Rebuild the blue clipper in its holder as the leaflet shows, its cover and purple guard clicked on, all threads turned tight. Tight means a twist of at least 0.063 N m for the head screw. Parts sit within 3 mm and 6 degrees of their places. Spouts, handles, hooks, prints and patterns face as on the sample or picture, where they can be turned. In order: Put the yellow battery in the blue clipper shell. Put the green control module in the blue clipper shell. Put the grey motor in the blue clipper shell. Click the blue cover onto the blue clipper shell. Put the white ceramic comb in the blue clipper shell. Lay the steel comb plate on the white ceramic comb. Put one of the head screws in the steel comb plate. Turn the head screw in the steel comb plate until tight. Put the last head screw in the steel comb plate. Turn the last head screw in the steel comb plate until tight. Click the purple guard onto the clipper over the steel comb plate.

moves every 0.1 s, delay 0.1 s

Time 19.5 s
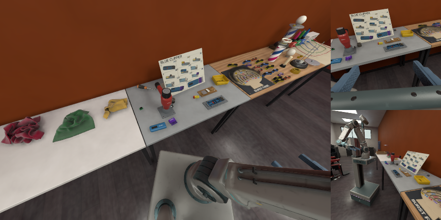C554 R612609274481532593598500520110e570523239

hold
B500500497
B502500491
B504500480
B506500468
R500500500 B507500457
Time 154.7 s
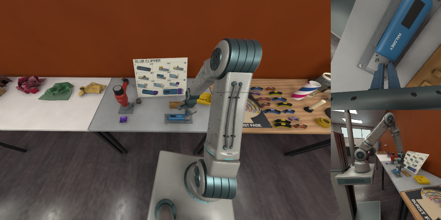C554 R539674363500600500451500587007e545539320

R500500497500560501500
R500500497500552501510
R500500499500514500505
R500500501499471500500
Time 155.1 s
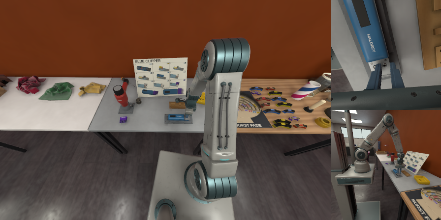C554 R539674362500600501524499597015e538538320

R500500503500446500500
R500500503500440500500
R499500503500440499500
R499499503500444499500
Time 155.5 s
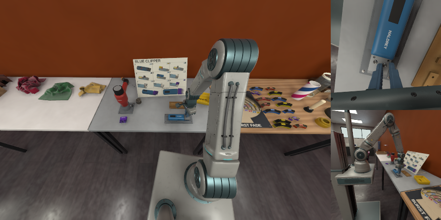C554 R539674363500600500454500589012e543539320

R499500502500464500500
R500500501500485500500
hold
R500500500500500500500
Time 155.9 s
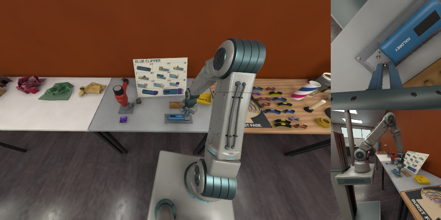C554 R538674364500600500421500562012e547539321

hold
hold
R500500498500523500488
R501500497500546500500e488498499
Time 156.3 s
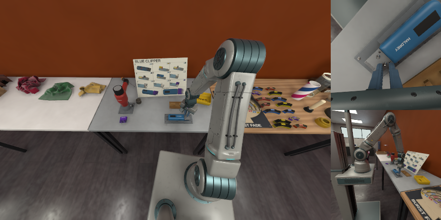C554 R538674364500600500422500563012e547539321

R501500497500559501500
R500500497500559501500
R499500497500560500500
R499500498500552500505
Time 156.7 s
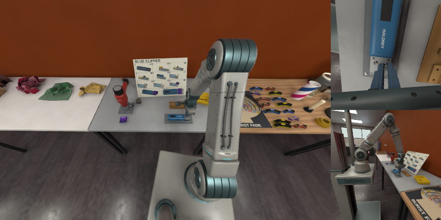C554 R539674363500600500490500599007e542539320

R499500500500514500500
R500500501500471500500
R501500503500446500500
R500499503500441500500
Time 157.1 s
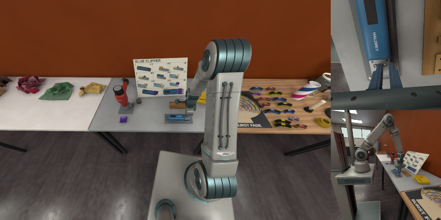C554 R539674362500600500494500600012e539539320

R499500503500440500500
R499500503500448500488
R500500501500486500500
R501500499500529500500
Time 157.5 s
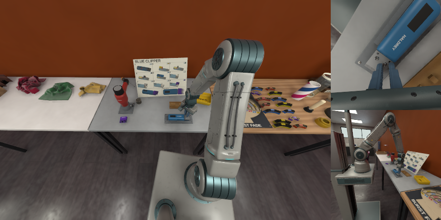C554 R538674364500600500428500569012e546539321

R500500497500554500500
R500500497500559500500e482498498
R499500497500560500500
R499500497500553500505
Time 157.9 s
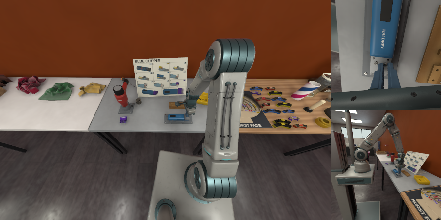C554 R539674363500600500489500599007e541539320

R499500499500515500500
R500500501500472500500
R501500503500446500500
R500500504500441500500
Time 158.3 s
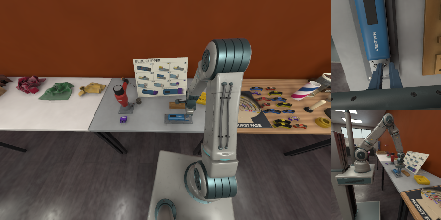C554 R539674362500600500494500600012e538539320

R498500503500440500500
R499500503500448500488
R500500501500486500500
R500500499500529500500
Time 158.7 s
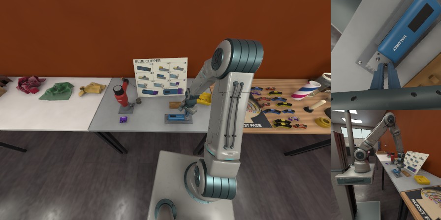C554 R538674364500600500428500569007e546539321

R501500498500555500500e485498498
R501500497501560501500
R500500497501560501500
R499500497500552500510
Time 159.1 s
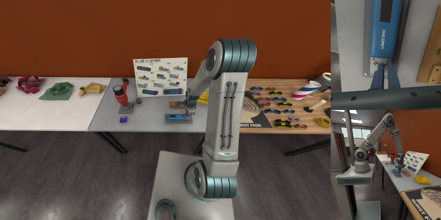C554 R539674363500600500490500599007e541539320

R499500499500514500505
R500500502500472500500
R500500502500446500500
R500500503500440500500
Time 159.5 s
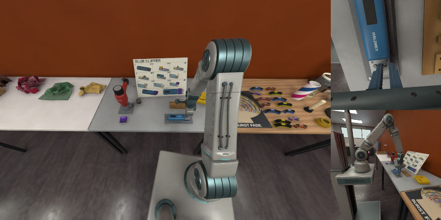C554 R539674363500600500495500600012e538539320

R499500503500440500500
R499499503500448500488
R500499501500486500500
R500500499500528500500
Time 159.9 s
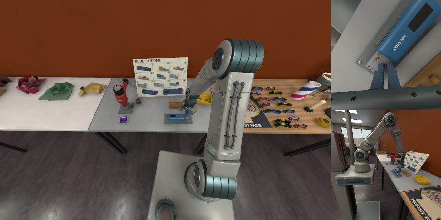C554 R538674364500600500428500569007e546539321

R501500498500554500500e484498499
R501500497500560500500
R500500497500560500500
R499500497500552500510
